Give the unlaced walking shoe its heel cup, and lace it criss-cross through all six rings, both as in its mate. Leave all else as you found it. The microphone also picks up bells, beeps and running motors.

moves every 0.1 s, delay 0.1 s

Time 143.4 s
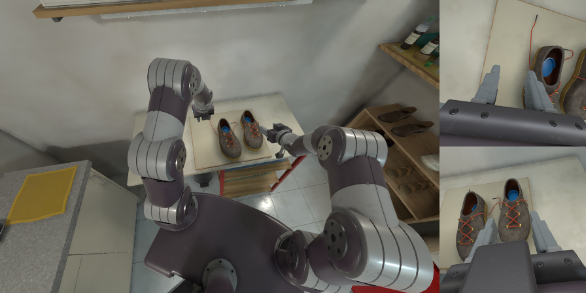C557 R561660375479553582597499525056e566572289 L482663392492594532597499526027e476559325

L539522512496501494481
L543525513495501494500
L542526512495501494500
L538527511496501494500
L532528510495500494500
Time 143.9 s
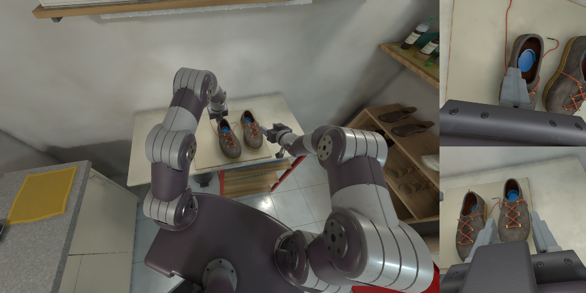C557 R561660375479553582597499525056e565572288 L502676398501597524597493525000e485570335

L524531509495500496500
L516534507495500497500
L508534505497500498500
L503532503498500499500
L501529502
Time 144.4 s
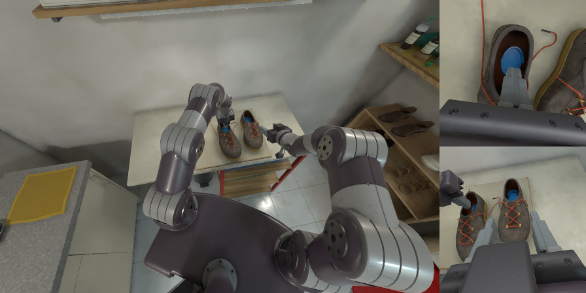C557 R561660375479553582597499525056e565572288 L511693402506599515596490526000e490589344

L500527502500500499500
L500521503
L499514505
L498507506
L497503507500500501500
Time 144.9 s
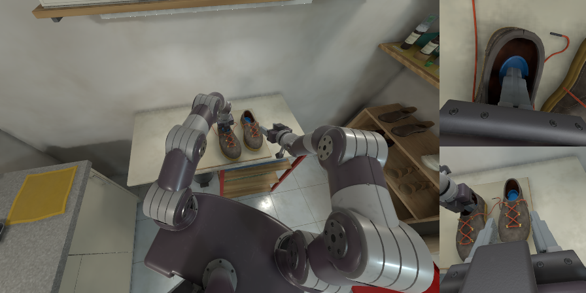C557 R561660375479553582597499525056e565572288 L511705405507599514596490526000e491601347

L495500506500500503500
L495499505499500504500
L495499504499500504500
L495499504499500504500
L496499504499500504500
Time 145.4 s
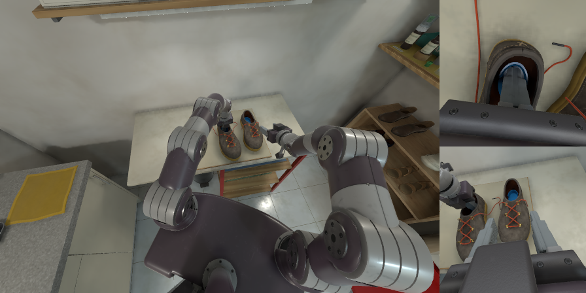C557 R561660375479553582597499525056e565572288 L509705408501599513597495526000e491605349

L497499503500500503500
L498499501
L499497498
L501490494
L502481491
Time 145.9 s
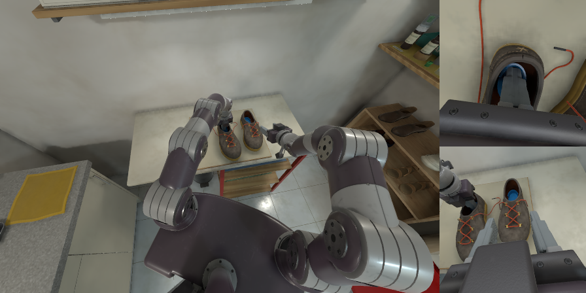C557 R561660375479553582597499525056e565572288 L508704409498599512597499526000e491607349

L502472490501500500500
L502467489502500500500
L501462488504500500500
L499460487505500500500
L498465489504500500500
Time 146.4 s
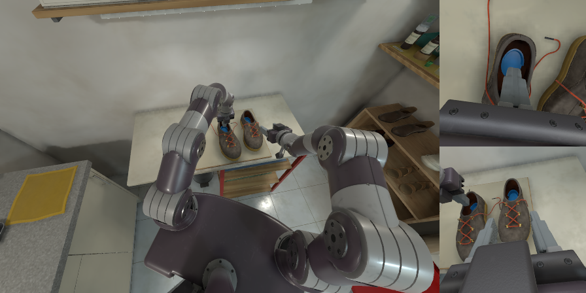C557 R560660375479553582597499525056e565572288 L509689404498598517597497526000e491590344

L498474492503500501500
L499486496
L500495498
hold
hold
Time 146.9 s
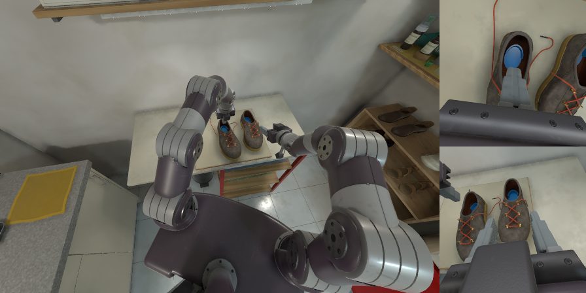C557 R561660375479553582597499525056e565572289 L508680402498598521597497525000e491579339

L500507501499500500500
L500517503497500500500
L501528506496500499500
L501534508495500499500
L501535508496500500500
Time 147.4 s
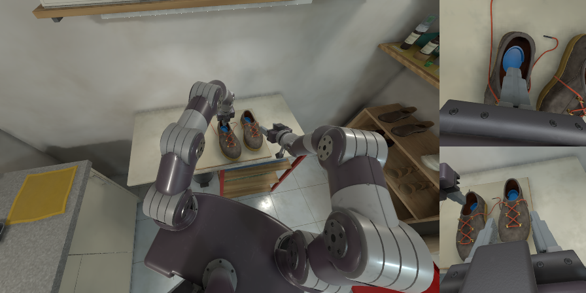C557 R561660375479553582597499525056e565572289 L509689404498599516597498526000e491586343

L500533506498500500500
L499527505499500500500
L498521504
L498514505
L498508506
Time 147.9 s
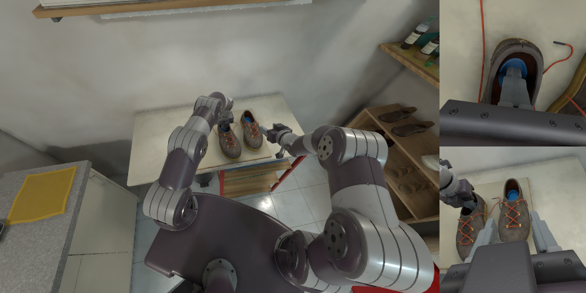C557 R560660375479553582597499525056e565572288 L508704407498599511597499526000e492604348

L498503506
L498500505
L498499504
L498499503
hold
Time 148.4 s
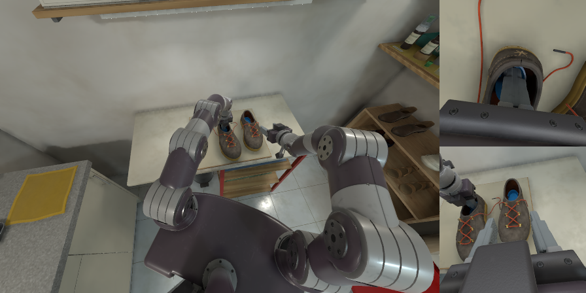C557 R560660375479553582597499525056e565572288 L508705411498599512597499526000e491609350

L499498500
L500495496
L502489493
L503480490501500500500
L503472488502500500500
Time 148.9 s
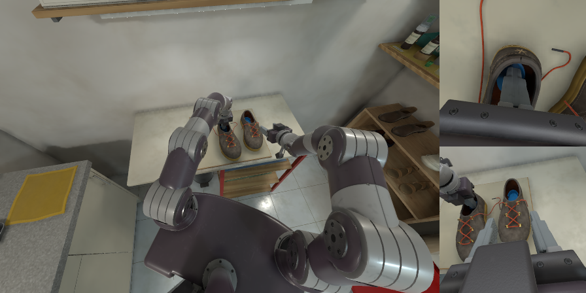C557 R561660375479553582597499525056e565572288 L508702409498599512597499526000e491606349

L501465487503500500500
L499461487503500500500
L494458485504501500500
L488457484505500501540
L473459482506500502540
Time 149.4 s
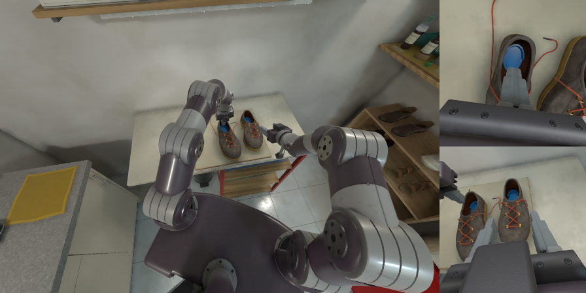C557 R560660375479553582597499525056e565572288 L507684403498598519597497525000e490585342

L460462480506500503540
L452465478506500504520
L450468479506499504500
L457473483505499504500
L469480487503499503500
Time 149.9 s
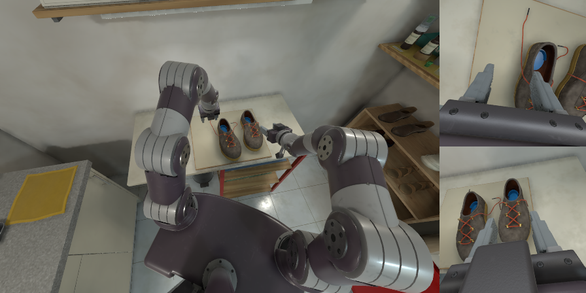C557 R561660375479553582597499526056e566572289 L486665393494595531597498525060e480563329

L484489493
L495496497500500501500
L499499499
hold
hold
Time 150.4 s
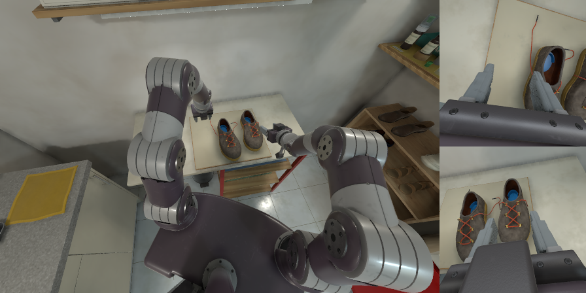C557 R561660375479553582597499525056e565572289 L480662391492594533597500525060e476558324

hold
hold
hold
hold
hold
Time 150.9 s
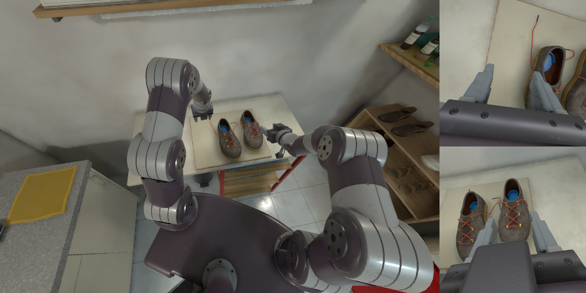C557 R561660375479553582597499525056e566572289 L480662391491594533597500526060e476558324

L500499499
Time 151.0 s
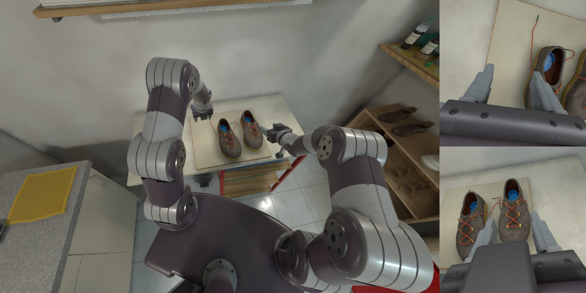C557 R561660375479553582597499525056e566572289 L480662391491594533597500526060e476558324

done
